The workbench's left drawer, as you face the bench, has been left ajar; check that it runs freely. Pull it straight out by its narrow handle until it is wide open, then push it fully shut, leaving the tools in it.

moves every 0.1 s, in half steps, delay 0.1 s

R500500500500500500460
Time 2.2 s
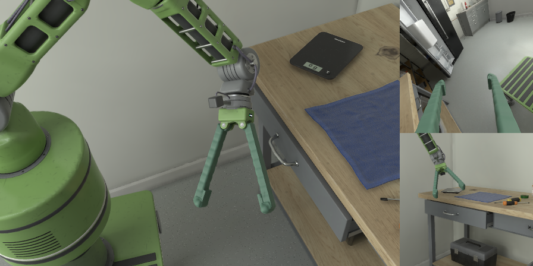C547 R494703381489560421409526533140e443579437

R503504510501498498460
R508512526503494497460
R513522547506488496500
R517532565507482492460
R521538586510478491460
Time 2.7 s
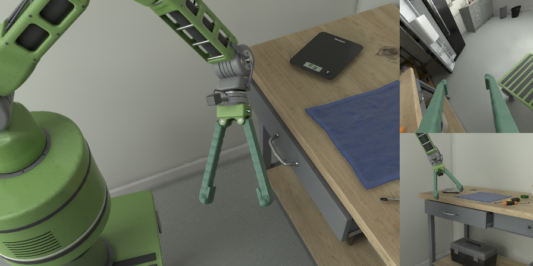C547 R496708390498562422408529526116e442579442

R522544601512476489460
R524546608513474488460
R523544610513472488460
R523544610513472488460
R521544609514472490460
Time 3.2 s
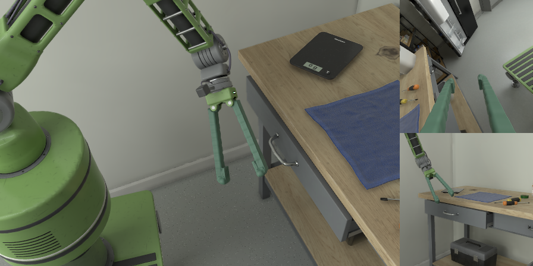C547 R503720419524568431408538506071e438580457

R523544610514474490460
R523544610513474488467
R526546609513472488500
R526548607515472488500
R531552604515472488500
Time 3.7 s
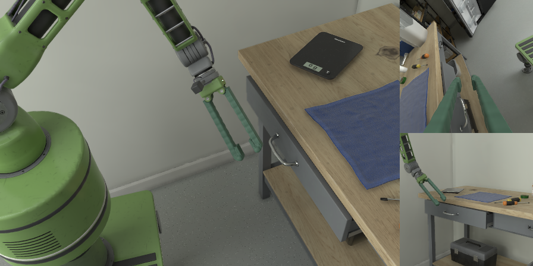C547 R509733450547571448413548488029e436586471

R535556599513472488500
R539558583512474489500
R542556561512476491500
R541548535509480493500
R532536511506486494500
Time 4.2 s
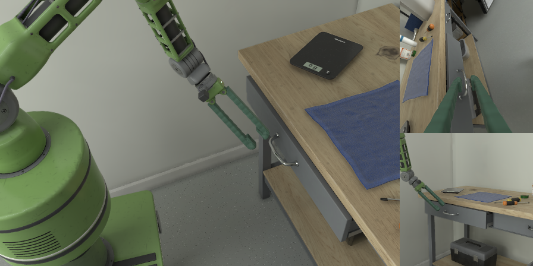C547 R519748470562570466422557474029e439599478

R522520499506492496500
hold
hold
hold
hold
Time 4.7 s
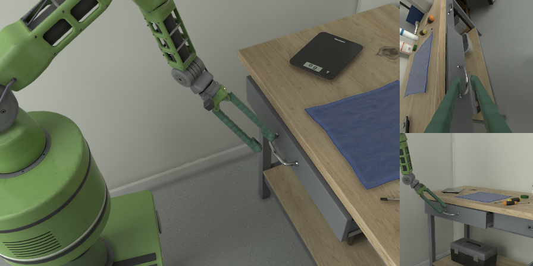C547 R522750470565570470424559473029e442601477

hold
R503500499
hold
R501500498
hold
hold
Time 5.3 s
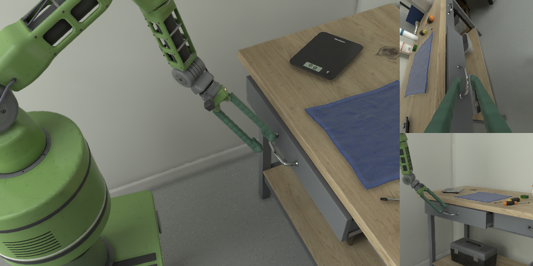C547 R522750469565570470424559473029e442601477

R510510495
R522522491
R530532487
R531534485
R526528486
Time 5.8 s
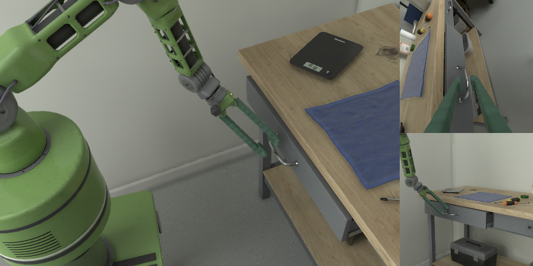C547 R527756467564570469423559473029e445606475

R520522490500498500471
R515514495
R508510496
hold
hold
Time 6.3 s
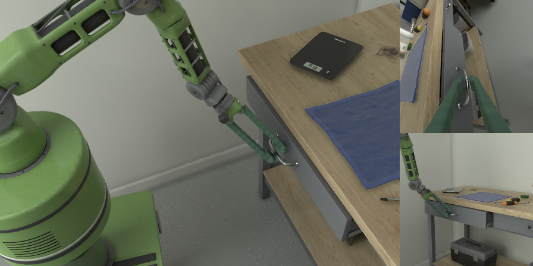C547 R531760465565570470424559473015e448612473

hold
R502498501
hold
hold
hold
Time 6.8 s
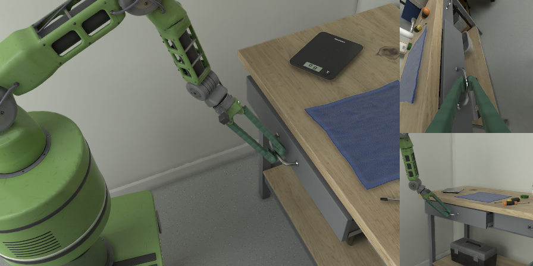C547 R531761465565570470424558472010e448612473

hold
R499496502
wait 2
R488496498500502500500
R475496493499502502500
R456496487499502504500
R439496481498502506500
R424496475497500509500
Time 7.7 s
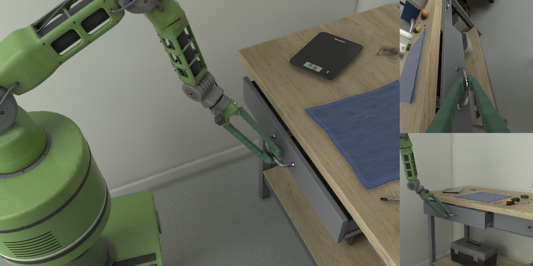C547 R525761463564571469423557472010e447609474

R411496471496500511500
R401496468497502514500
R397496466497502514500
R395496466495502513500
R395496466495502513500
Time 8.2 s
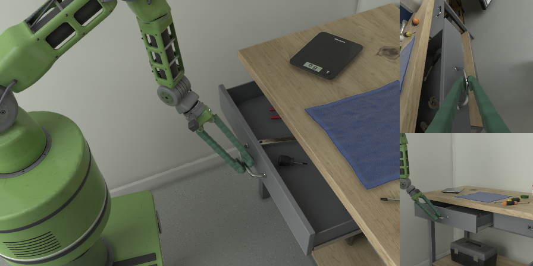C547 R500761454557575468418549470010e443602475

R395496466495502513500
R397496466496502511500
R395496466495502513500
R395496466497502514500
R403496468498502512500
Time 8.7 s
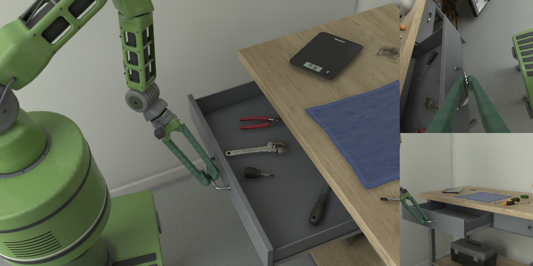C547 R472761444550579464414540469010e438599479

R414496472496502511500
R429496477496502511500
R443496482
R460496488500502506500
R473496493
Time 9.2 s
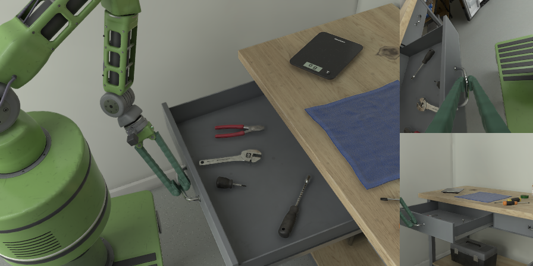C547 R453761437544581462411533468010e435600484

R486496497
hold
hold
hold
R513496507
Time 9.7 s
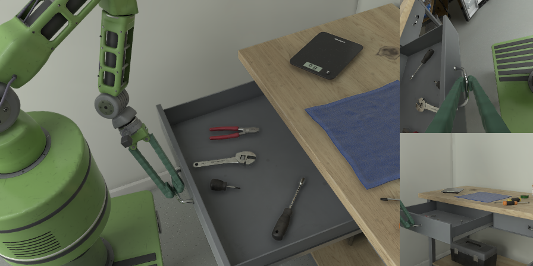C547 R451761437543582462411532468010e435600485

R528496512501502496500
R552496520505500491500
R569496526505502487500
R590496534507502481500
R601496538507502479500
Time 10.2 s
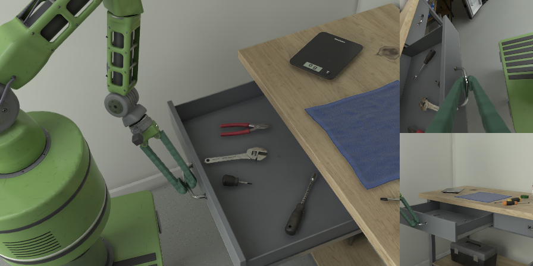C547 R465761442550579465414540469010e438600481

R607496539508502477500
R605496539508502477500
R603494538508502477500
R605494539507502479500
R605494539507502479500
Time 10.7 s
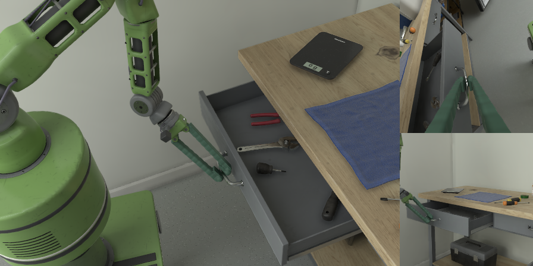C547 R494761452564571469423557472010e443606478

R605494539508500477500
R603494538508500477500
R603494538510500478500
R605494539510502478500
R603494538507502479500
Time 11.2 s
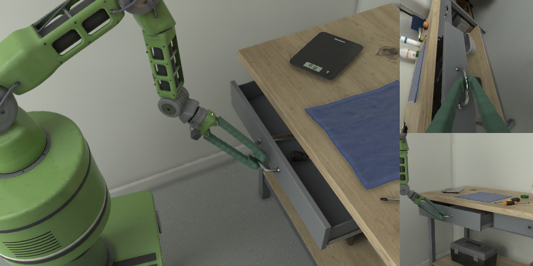C547 R522760462576559474435573477010e448616476

R595494537507500481500
R584494533507500481500
R569496528506500483500
R557496524505500487500
R544496520505500493500
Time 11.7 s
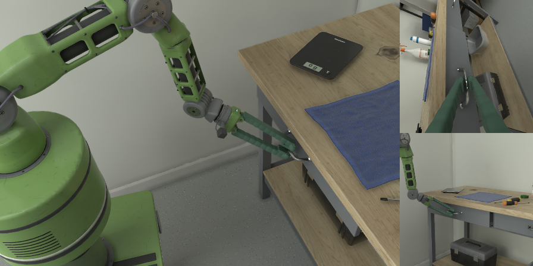C547 R544760469584549476447583481009e451627475

R533496516504500495500
R521496512
R516496510
R518496510
R518496510501498498500
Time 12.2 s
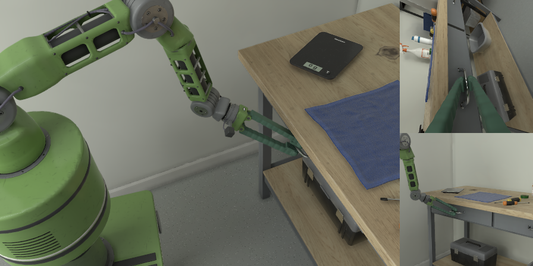C547 R548760471585548476448583482009e452629475

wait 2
R511496506501498498511
R504498501501498498515
hold
R502498501
hold
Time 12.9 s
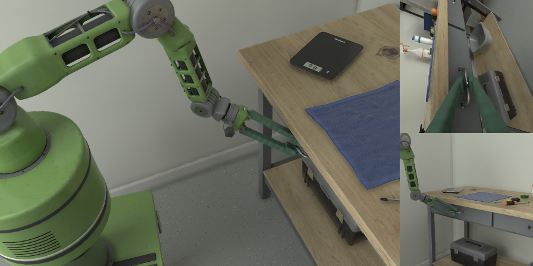C547 R548760471585547477449584482020e452629475

hold
hold
R498500499
R485496499
R470488502
R447478505
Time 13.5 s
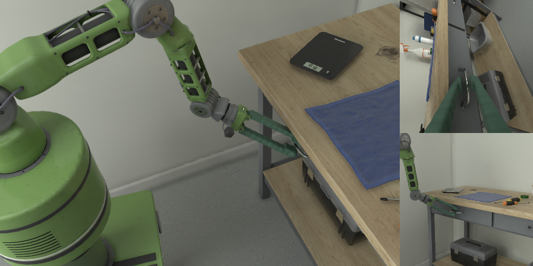C547 R546759471585547477449584482025e451627476

R430472507
R416466509
R412464509
R425470508
R449480506
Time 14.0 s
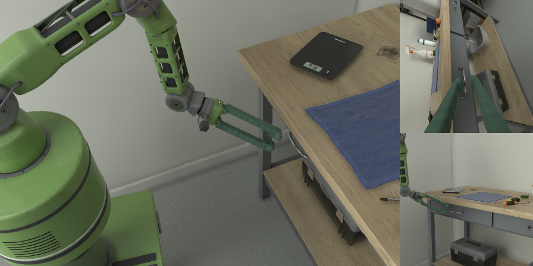C547 R525751473585547478449584482025e443615484

R476490502
hold
R500500500
hold
hold
hold
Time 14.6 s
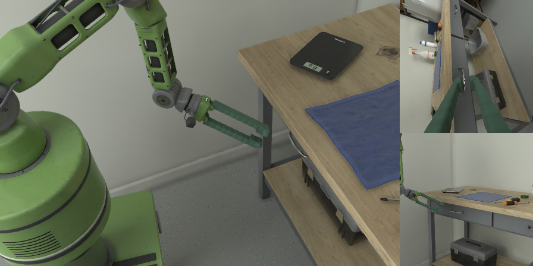C547 R521749473585547477449584482025e441614485

hold
R500502500
hold
hold
hold
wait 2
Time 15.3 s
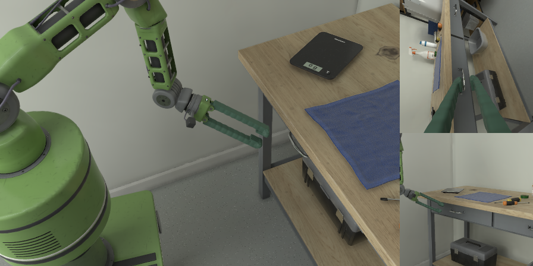C547 R521749473585547477449584482025e441614485

hold
hold
hold
hold
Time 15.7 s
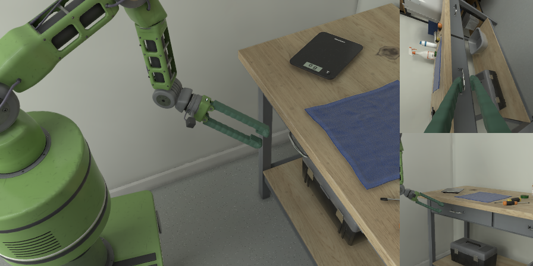C547 R521749473585547477449584482025e441614485

hold
hold
hold
hold
hold
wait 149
done
